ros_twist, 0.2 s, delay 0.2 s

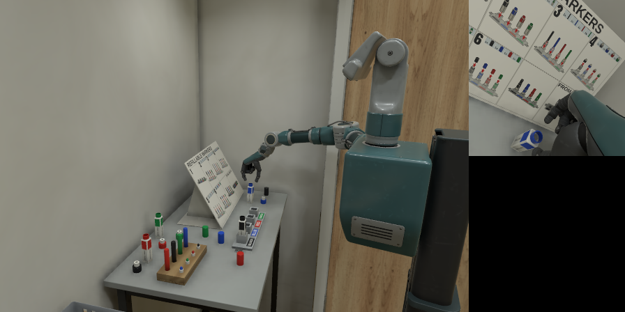R 619 -498 122, -1 0 -100, 100 8 -1, 25, tips 15 19 124, 15 75 126, 6 43 74, -10 40 66, -22 39 59. Base. Camera 1 799 617, 46 -85 -26, -88 -48 1

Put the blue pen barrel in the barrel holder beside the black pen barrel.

twist: {linear: {x: 0.005, y: -0.004, z: -0.019}, angular: {x: 0.00, y: 0.00, z: 0.00}}
gripper: {position: 0.025}
thumb: {thumb_x: 0.000, thumb_y: 0.000, thumb_z: 0.000}
index: {index_x: 0.000, index_y: 0.000, index_z: 0.000}
middle: {middle_x: 0.000, middle_y: 0.000, middle_z: 0.000}
ring: {ring_x: 0.000, ring_y: 0.000, ring_z: 0.000}
little: {little_x: 0.000, little_y: 0.000, little_z: 0.000}
cmd_vel: {linear: {x: 0.000, y: 0.000}, angular: {z: 0.00}}
